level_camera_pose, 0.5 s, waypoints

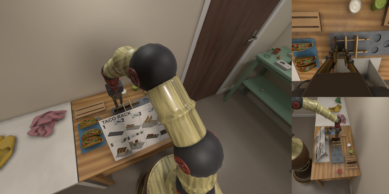R -179 738 503, 0 100 0, 91 0 40, 18. Base. Camera 888, 0 80 60, 100 0 0
R455685376500600500591500540018 B500500500

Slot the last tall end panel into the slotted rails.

R488680413500600500592500539018
